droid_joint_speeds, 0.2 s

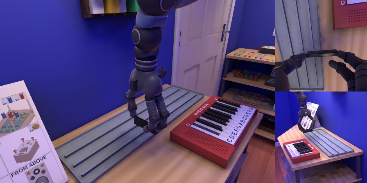R joints 114 16 -114 98 -69 16 -4, 780 20 108, 6 0 -100, -99 9 -6, 74, tips 0 -54 177, 15 52 178, -15 33 177. Torso joints 575. Base. Camera 442 356 438, 66 -61 -43, -69 -72 -3

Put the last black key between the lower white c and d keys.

[0.10, 0.36, -0.06, 0.49, 0.05, -0.10, 0.09, 0.62, 0.000, -0.001, -0.005, 0.000, 0.000, 0.000, 0.000, 0.000, 0.000, 0.001, 0.000, 0.000, 0.00]
